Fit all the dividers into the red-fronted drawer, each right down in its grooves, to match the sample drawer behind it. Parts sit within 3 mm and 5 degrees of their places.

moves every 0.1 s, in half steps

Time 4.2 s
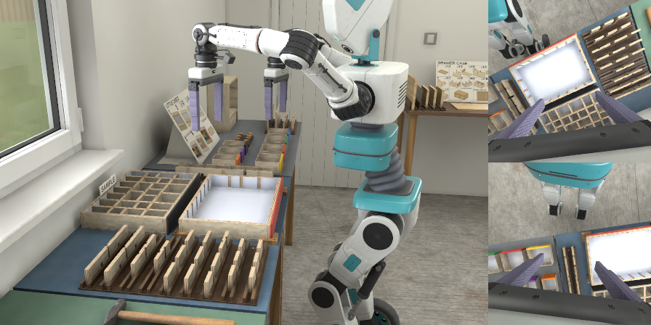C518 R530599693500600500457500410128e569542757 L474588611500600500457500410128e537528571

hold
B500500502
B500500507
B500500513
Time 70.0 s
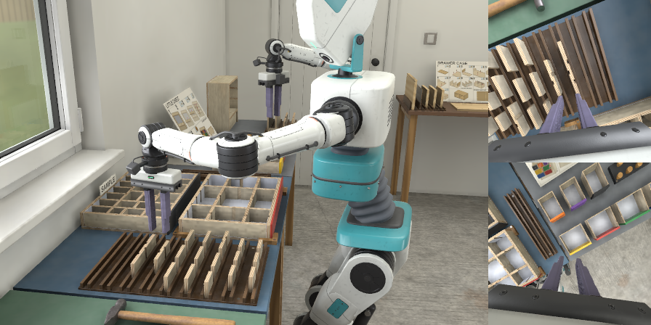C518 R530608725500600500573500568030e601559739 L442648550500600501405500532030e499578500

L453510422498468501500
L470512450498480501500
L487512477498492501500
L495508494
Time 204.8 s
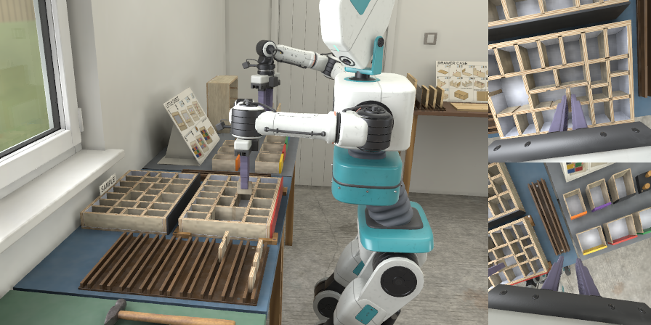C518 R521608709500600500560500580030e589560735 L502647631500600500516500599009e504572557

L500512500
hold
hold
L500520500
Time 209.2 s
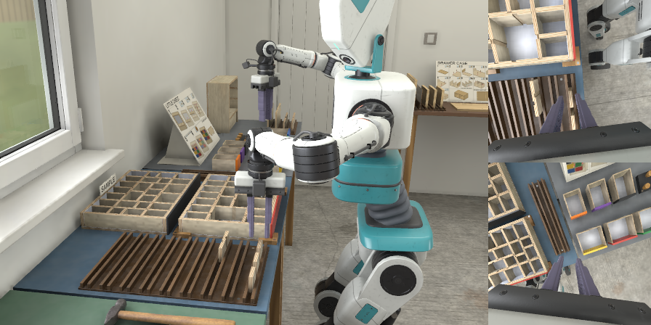C518 R521608709500600500560500580030e589559735 L512649546500600500599500488030e537571477

L503512482500510500500
L499506496
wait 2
L500500500
L500502500
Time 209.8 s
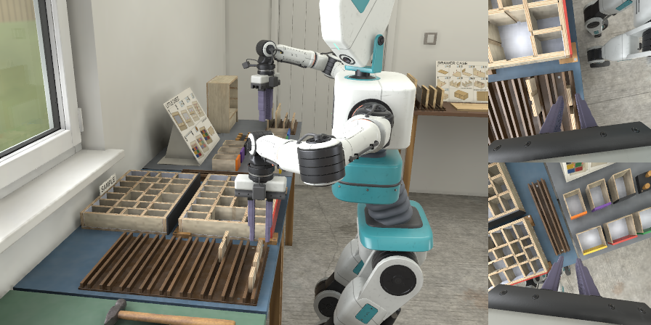C518 R521608709500600500560500580030e589559735 L512650545500600500599500485030e539572475

L500508500
L500516500
L500526500
L500534500
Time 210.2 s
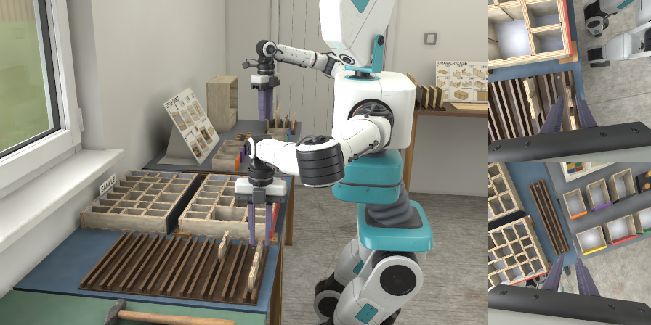C518 R521608709500600500560500580030e589559735 L512654545500600500599500485030e539573476

L500530500
L500520500
hold
L500502500
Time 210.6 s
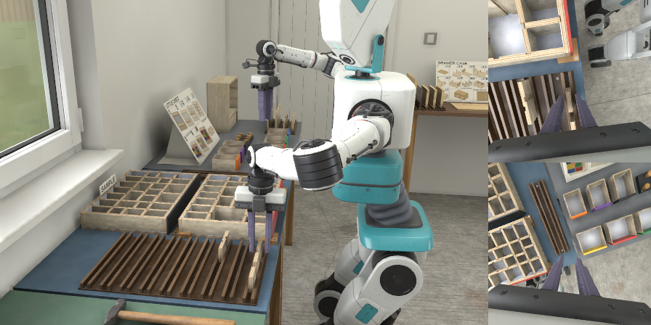C518 R521608709500600500560500580030e589559735 L512659545500600500599500485030e538574476

L500500500500502500470
hold
hold
hold
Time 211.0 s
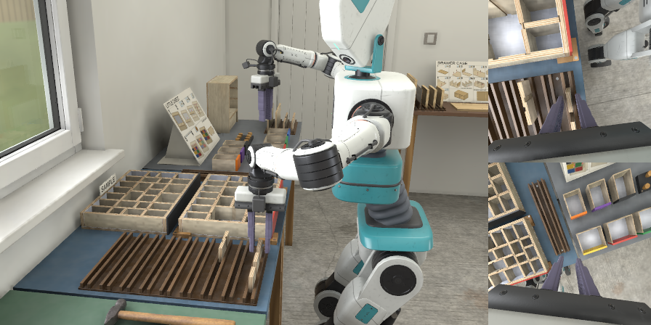C518 R521608709500600500560500580030e589559735 L512659545500600500599500484030e538574476

hold
hold
hold
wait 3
L500478500
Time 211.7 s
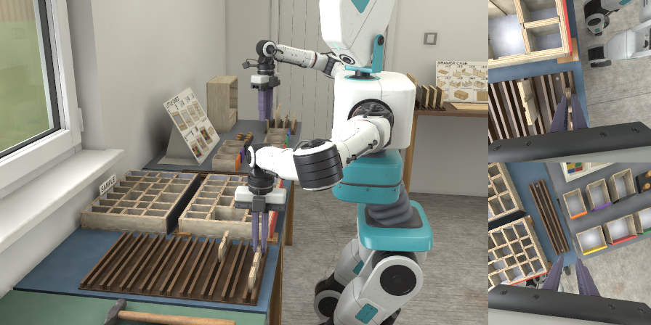C518 R521608709500600500560500580030e589559735 L512659545500600500599500484009e538574476

L498454501500498500500
L498432504500496500500
L499422511500494500500
L497446528499484498500e474472518
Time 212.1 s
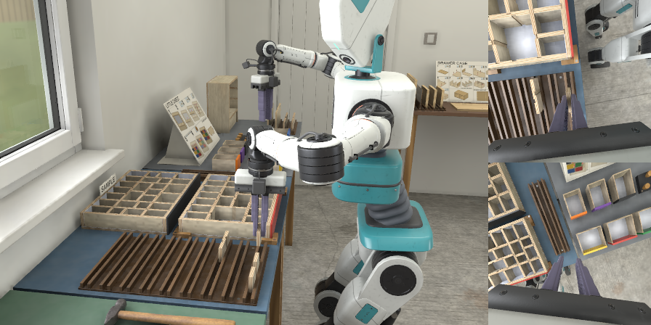C518 R521608709500600500560500580030e589559735 L512645546499600501599501487009e539571476

L493478546499472498500e452478536
L491494556500466500500
L490498559500464500500
L490500559500464500500
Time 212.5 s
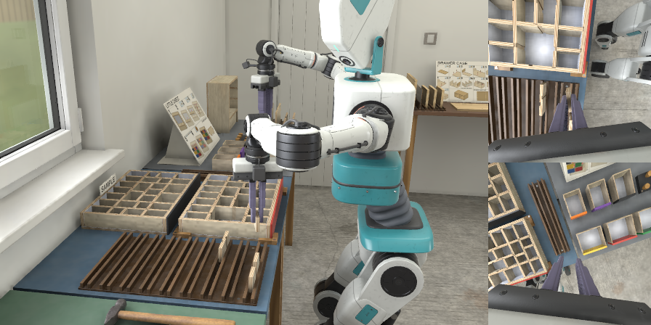C518 R521607709500600500560500580030e589560735 L510642557500600499599500512009e527567485

L490500559503464500500
L490500559503464500500
L490500559500464500500
L492500560500464500500
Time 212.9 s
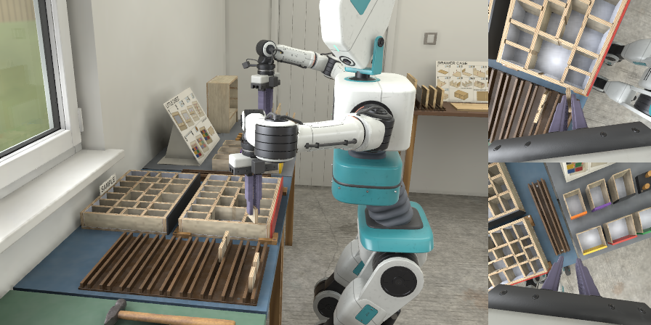C518 R521607709500600500560500580030e589560735 L508642570500600500592500539009e517567497

L492500560501464502500
L492500557501464502500
L492500557501462502500
L490500559501462502500
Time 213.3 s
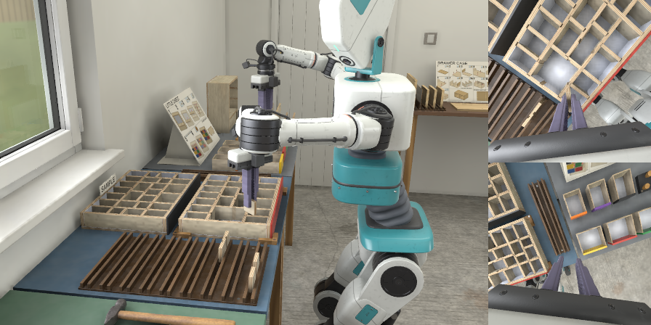C518 R521608709500600500560500580030e589560735 L506642584500600500577500564009e510566509

L489500560500464500500e478494556
L490500559502464499500e482492558
L490500559501464502500
L490500559501464502500
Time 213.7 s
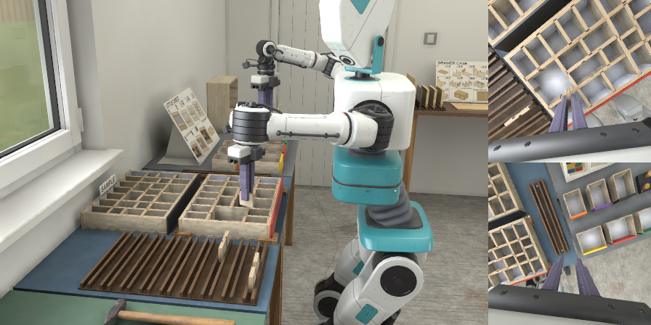C518 R521608709500600500560500580030e589560735 L504642595501600500559500581009e505565523

L490498559501464502500
L492500557501464502500
L492500557501466502500
L491506556500468500500
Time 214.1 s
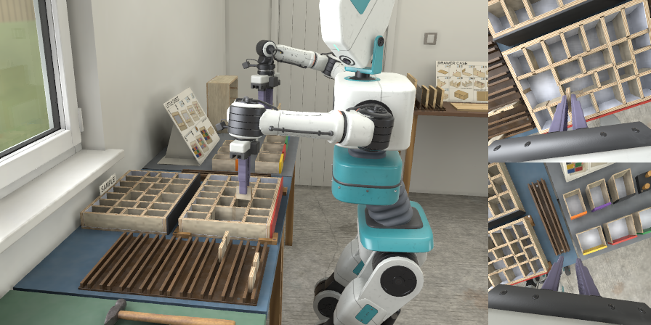C518 R521608709500600500560500580030e589560735 L502642608500600500534500594009e503566535

L493510549500470500500
L496512531501480502500
L497510512503492500500
L498506504
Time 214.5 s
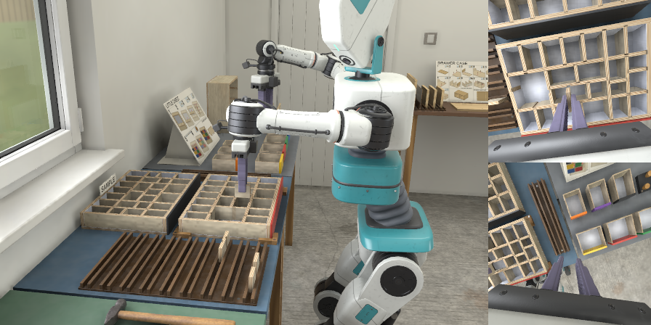C518 R521608709500600500560500580030e589560735 L500644617500600500516500599009e503567543

hold
L500500500
hold
hold
L500504500
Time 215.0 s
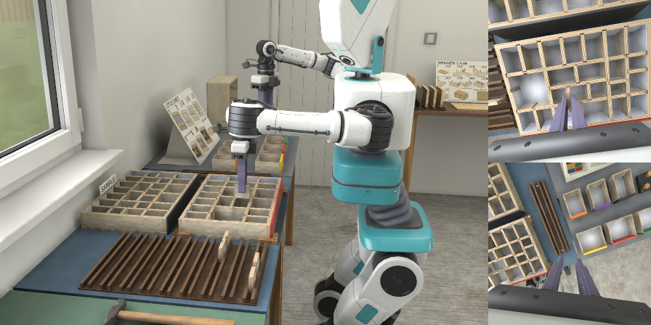C518 R521608709500600500560500580030e589560735 L500645617500600500516500599009e503567543

L500508500
L500516500
L500520500
L500514500
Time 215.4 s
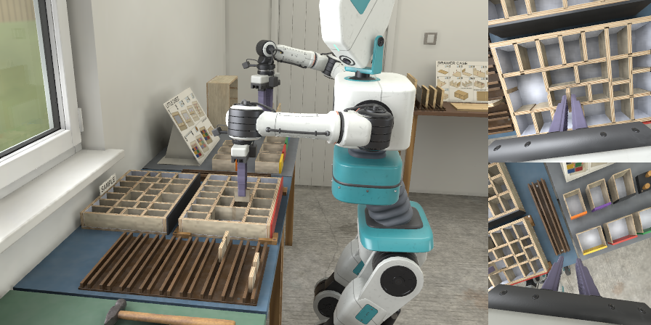C518 R521608709500600500560500580030e589560735 L500648617501600500516500599009e503569543

hold
hold
L500520500
L500538500
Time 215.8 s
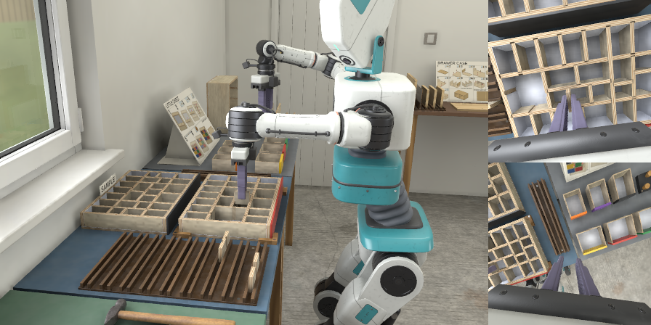C518 R521608709500600500560500580030e589560735 L500651617500600500516500599009e503570543

L502546499
L502542499
L500526500
hold
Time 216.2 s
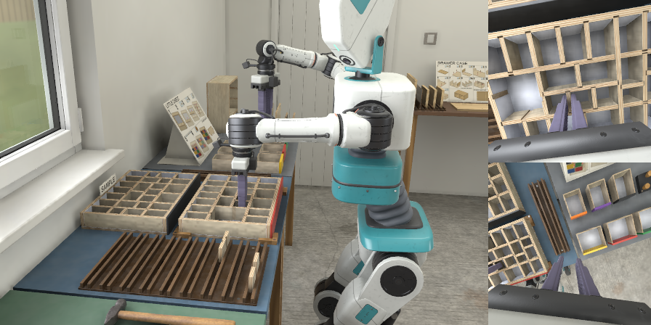C518 R521607709500600500560500580030e589560735 L500658617500600500516500599009e503575544

hold
L499502498498500501521
hold
hold
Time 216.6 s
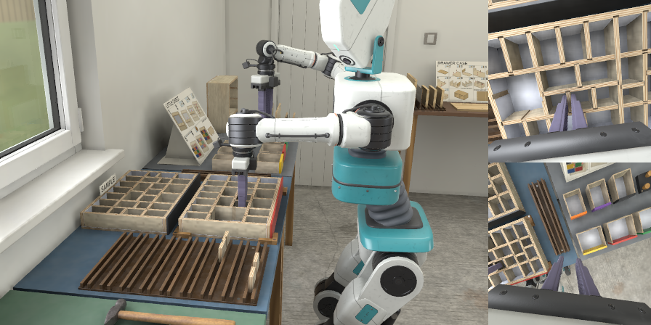C518 R521608709500600500560500580030e589560735 L500658617500600500516500599011e503575544

hold
hold
hold
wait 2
L500478500
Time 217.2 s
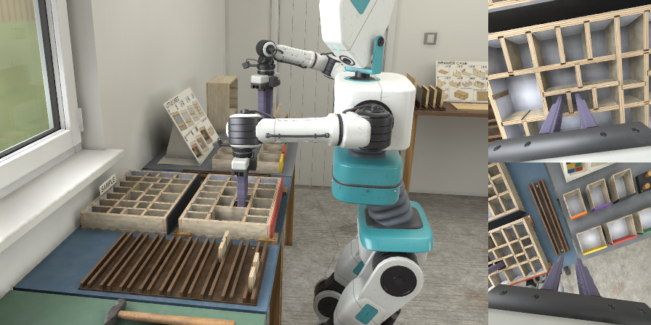C518 R521608709500600500560500580030e589560735 L500658617500600500516500599030e503575544

L500458500
L498452491500508500500
L497456477500518500500
L493472465502528499500
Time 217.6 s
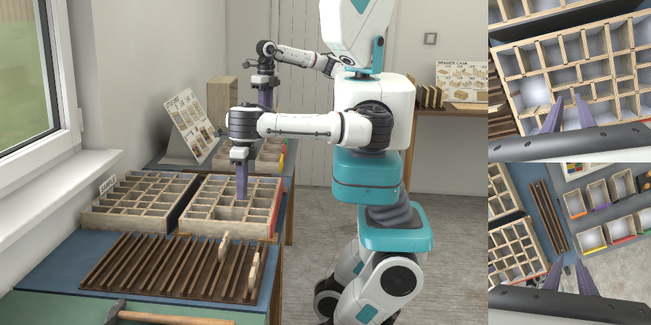C518 R521608709500600500560500580030e589560735 L500648614499600500526500597030e503570541

L491492456499534498500
L490500452499536498500
L490500452500538500500
L490500452500538500500
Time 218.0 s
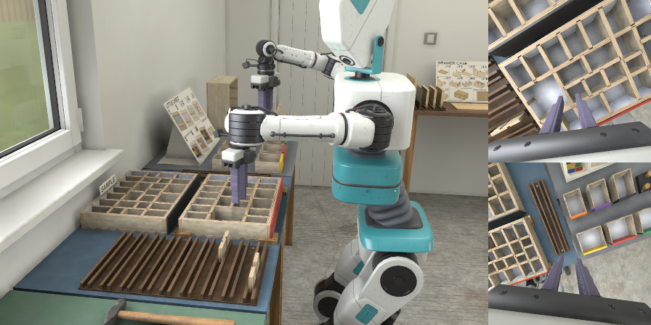C518 R521608709500600500560500580030e589560735 L498647605500600500549500587030e503569530

L490502452500538500500
L490502452500538500500
L491500453499538498500e511492456
L491500453497538500500
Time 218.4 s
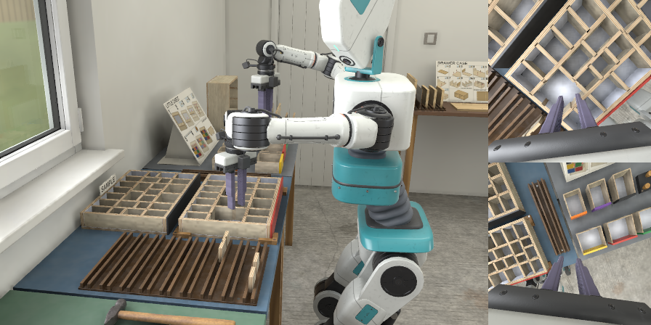C518 R521608709500600500560500580030e589560735 L496648594500600500572499569030e506568520

L490500452498538501500
L490500452500538500500
L490500452500538500500
L491500453500538500500
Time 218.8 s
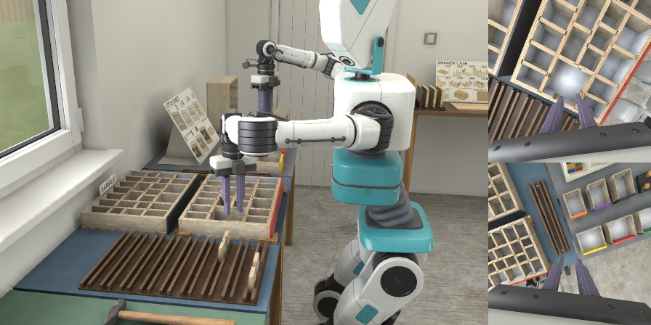C518 R521607709500600500560500580030e589560735 L494648583500600500589500545030e509568510

L490500452499538498500
L490500452499538498500
L490500452498538501500
L490500452498538501500
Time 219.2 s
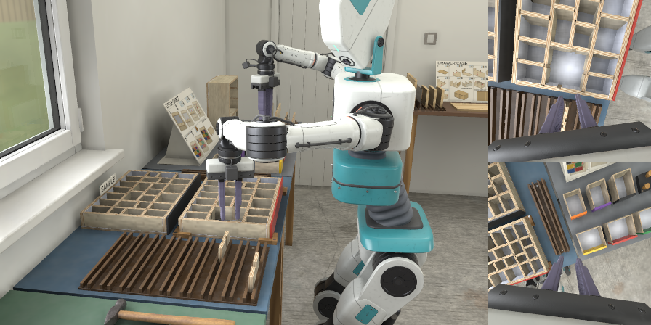C518 R521608709500600500560500580030e589560735 L491648571500600500599500513030e514569501

L491500453500538500500
L492506455500536500500
L493512459500532500500
L494514474499520498500
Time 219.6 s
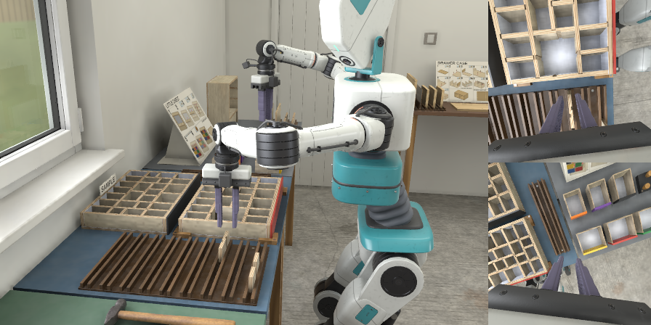C518 R521608709500600500560500580030e589560735 L490649562500600500599500488030e519570494

L496512488499510498500e503496495
hold
L500502500
hold
L500500500
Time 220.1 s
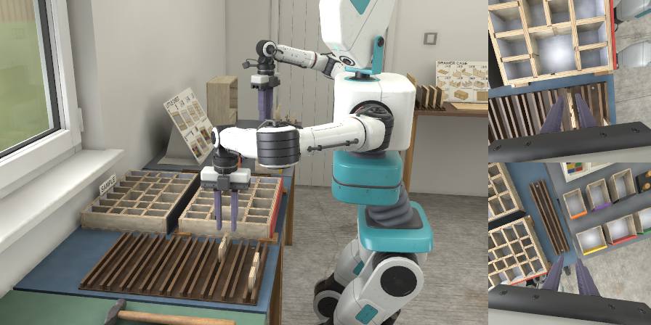C518 R521608709500600500560500580030e589560735 L489651561500600500599500485030e519570493

L500500500
L500506500
L500516500
L500528500
L500534500
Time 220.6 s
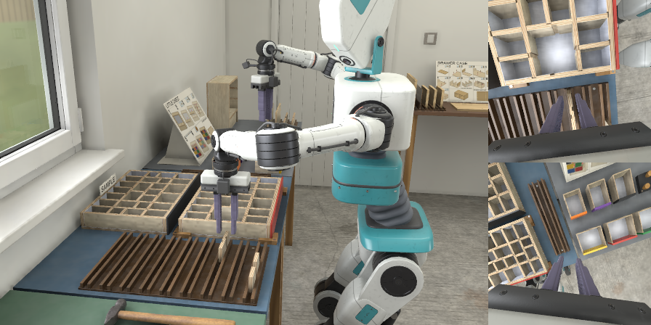C518 R521608709500600500560500580030e589560735 L489654561500600500599500485030e519571494

L500530500
L500520500
L500510500
hold
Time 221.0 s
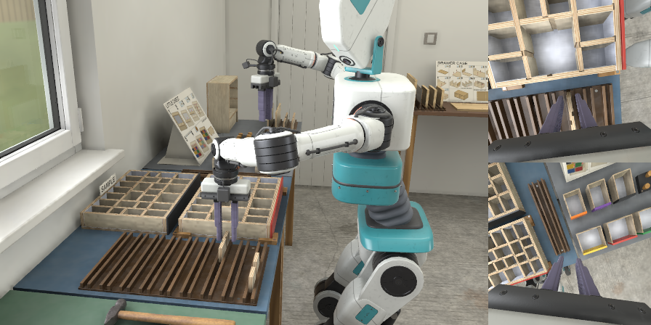C518 R521608709500600500560500580030e589560735 L489659561501600500599499485030e518573494

hold
L500500500501500502470
hold
hold
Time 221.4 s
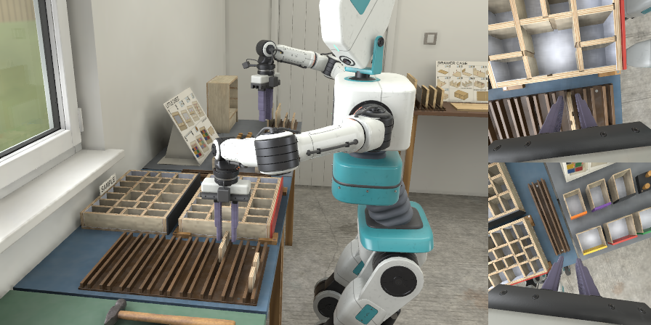C518 R521608709500600500560500580030e589560735 L489659561500600500599500485028e519573494

hold
hold
hold
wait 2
R488508484494498505500 L500476500
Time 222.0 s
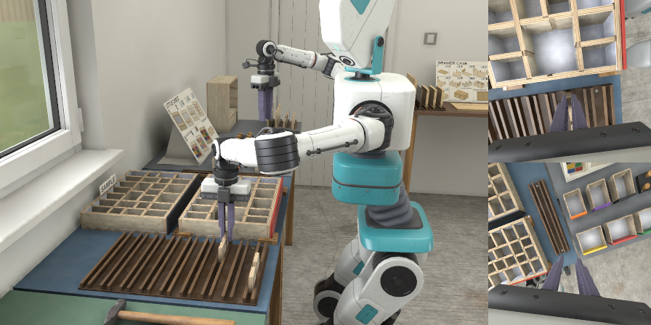C518 R521608709500600500560500580030e589560735 L489659561500600500599500485009e519573494

R472516468487496510500 L500450500
R457522450481492515500 L500424500
R446524433474490518500 L503406500499500498500
R446522426471490521500 L509414498498496494500
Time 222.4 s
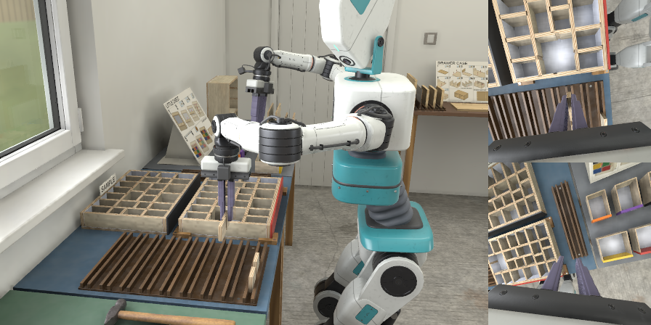C518 R511613696489598482554521582030e587562735 L490640561500600501599500486009e520568492

R449516426471490521500 L519438495497490490500
R451510426469490519500e496508501 L533470497498482481500e500482503
R454506426468490521500e494506499 L543496499499476476500
R459502426468490521500 L548504503499476473500
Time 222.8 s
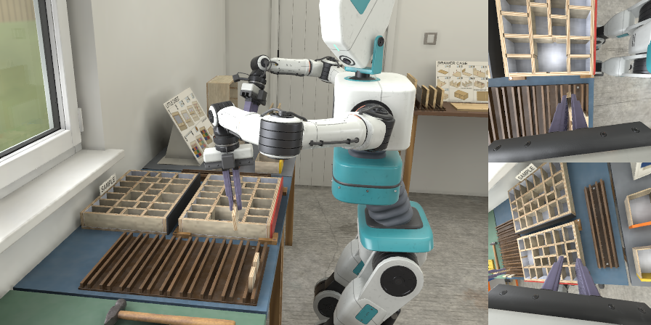C518 R501615679478589459543546578030e585563735 L498635560515599500599485500009e520564492

R464496426468490518500 L549504507499476473500
R467490427468490518500 L544500514502474473500
R470486430468490518500 L543496519503474475500
R475482433467488516500 L541492526506474475500
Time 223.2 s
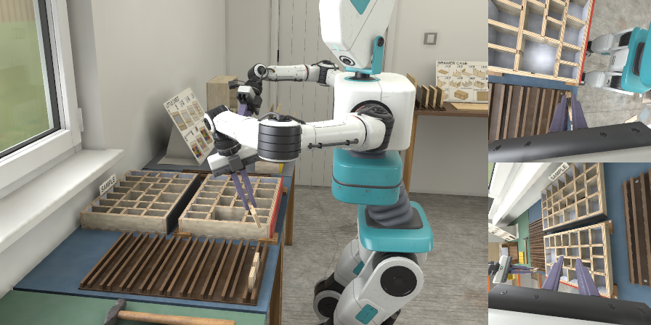C518 R494613663472573438530568567030e582567735 L508635564534594507592466519009e520566493

R480478437466490515500 L538490531507474474500
R484476441466490515500 L533488535507474474500
R486472444466490515500 L531484539508476475500
R490468446467490513500 L525482544510476477500
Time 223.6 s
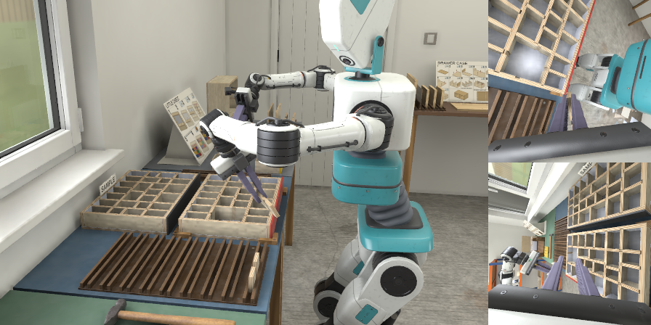C518 R491607650472551419517586549030e580572734 L515631572549585521578447533009e519569493

R494464451467490513500 L520480548511474476500
R496462457466490512500 L514476550511474476500
R500462462465490510500 L510474551513474477500e498508501
R504460466465490510500 L504472553515474478500e498508501
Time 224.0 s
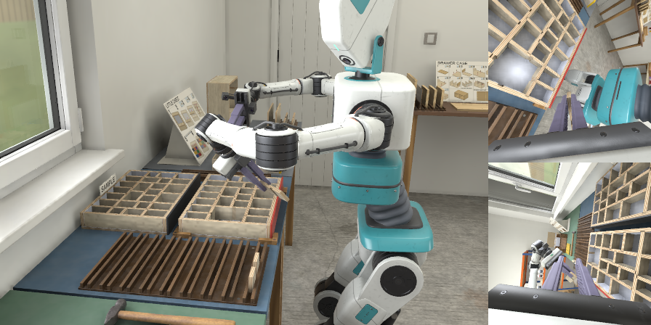C518 R491598641475526407506597525030e577577733 L518626584557573539560431541009e519571494

R506458472466490509500 L498470555517474479500e498510501
R508460478468490508500 L491468556518474481500
R508464484469490506500 L485466555518474481500
R505474491478494505500 L480464555518474481500
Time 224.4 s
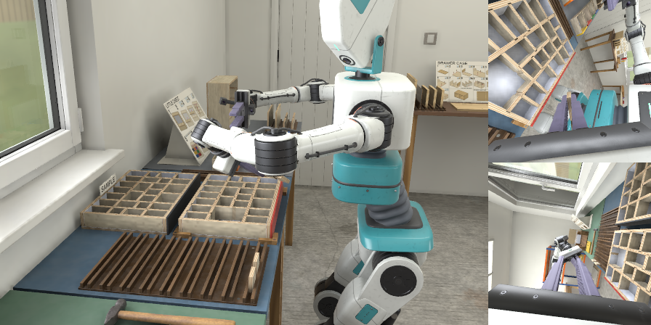C518 R492591637481505402501600505030e574584732 L516620594558559556542419541009e518574494

R503488498490498503500 L472462555519474482500
R502496499 L468460553522474483500
L463458550523474484500
L455458546522472485500
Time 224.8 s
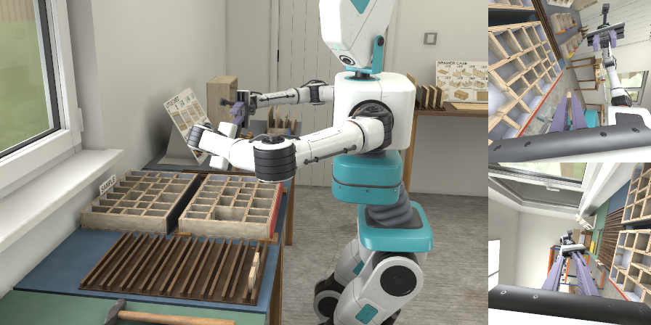C518 R493589636482500402499600500030e574585732 L508611606552541575523409534009e518578495

L452456543523472487500
L447454540524474489500
L442454536524474489500
L440454530524474489500e501516502
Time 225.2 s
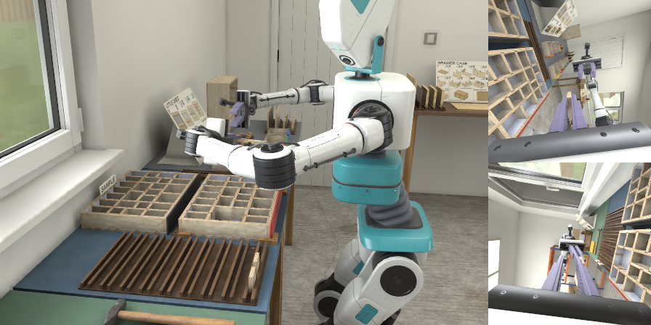C518 R493589636482500402499600500030e574585732 L495599616536520591507402518009e518582496

R499500496 L436454525525474490500e501514502
R497498477 L437454520525474493500e501522504
R493500459 L442458513522478495500
R492500458 L462474507515484496500
